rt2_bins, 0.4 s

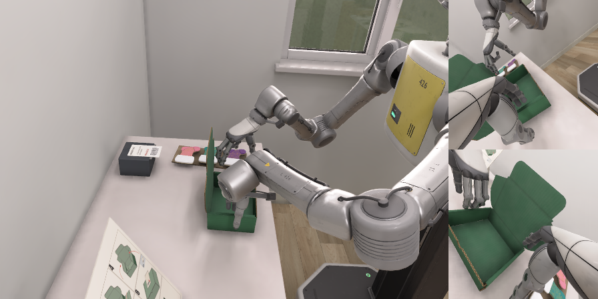R 582 -117 919, 0 0 -100, 95 32 0, 104, tips 9 -10 133, 25 112 135, 7 112 135, -12 43 77. L 587 142 892, 0 0 -100, 2 100 0, 56, tips 13 -15 134, 25 -87 135, 7 -87 135, -11 -88 131. Base. Camera 658 918 1598, -2 -85 -53, -100 -1 6

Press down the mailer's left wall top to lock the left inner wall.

0 128 128 128 128 128 128 0 128 128 128 128 128 128 128 128 128 129 128 127 130 128 125 128 128 124 119 128 128 128 128 128 128 128 128 128 128 128 128 128 128 128
